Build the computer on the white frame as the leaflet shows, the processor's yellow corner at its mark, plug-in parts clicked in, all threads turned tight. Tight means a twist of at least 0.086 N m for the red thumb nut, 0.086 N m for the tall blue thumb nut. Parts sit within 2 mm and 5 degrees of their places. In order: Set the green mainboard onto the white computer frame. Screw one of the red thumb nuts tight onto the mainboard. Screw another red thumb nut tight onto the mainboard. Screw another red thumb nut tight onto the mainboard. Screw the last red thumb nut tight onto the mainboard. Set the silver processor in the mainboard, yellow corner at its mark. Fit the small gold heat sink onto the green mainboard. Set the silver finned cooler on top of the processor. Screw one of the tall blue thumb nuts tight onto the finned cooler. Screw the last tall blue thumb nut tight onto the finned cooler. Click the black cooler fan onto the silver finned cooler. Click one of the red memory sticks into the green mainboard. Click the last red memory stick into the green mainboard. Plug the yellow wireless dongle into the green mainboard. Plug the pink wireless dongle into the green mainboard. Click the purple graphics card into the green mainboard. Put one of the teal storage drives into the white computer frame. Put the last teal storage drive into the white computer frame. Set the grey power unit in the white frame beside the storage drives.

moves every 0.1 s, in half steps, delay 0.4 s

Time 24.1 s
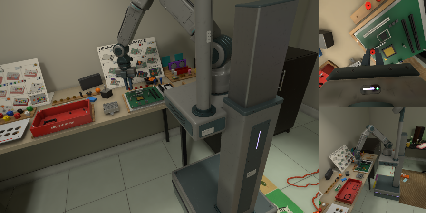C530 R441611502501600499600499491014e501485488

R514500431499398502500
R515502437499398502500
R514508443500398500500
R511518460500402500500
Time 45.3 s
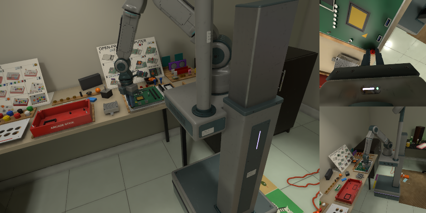C530 R446621472501600499567499426014e492483470

R503502502500608500500
R503502502500608500500
R503502502500608500500
R503502502500610500500
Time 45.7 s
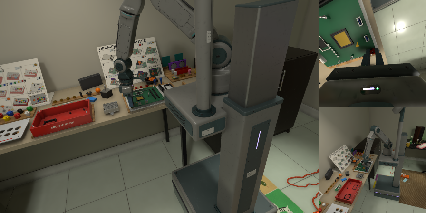C530 R446621473501600499496500400014e490483462

R503502502500610500500
R503502502499608502500
R503502502500608500500
R503502502500608500500e470534430
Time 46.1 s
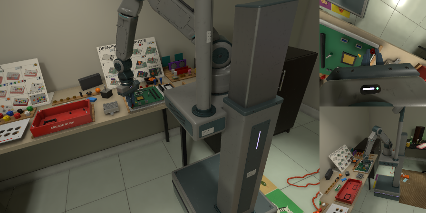C530 R446621473501600500426500432014e488483455

R504502500500608500500
R503502499500608500500
R503502499500610500500
R502502501502610501500
